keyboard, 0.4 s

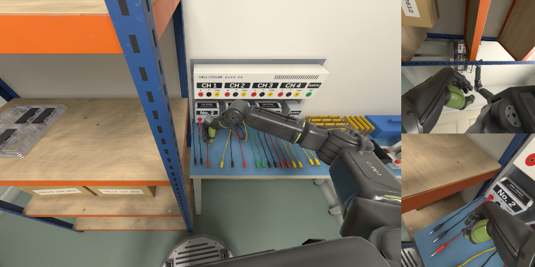R 27 535 423, -16 95 -27, -52 16 84, 3, tips 15 34 124, 16 60 126, 6 44 74, -10 40 66, -21 39 59. L -217 561 -60, 75 -66 5, -7 -15 -99, 10, tips 15 -34 125, 21 -59 126, 4 -59 126, -13 -60 122, -28 -62 109. Base. Head -9 49. Camera 608, 0 75 66, 100 0 0

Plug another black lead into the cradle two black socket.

R> a2 f8 s30 k6 q33 j15 x1 L> x1
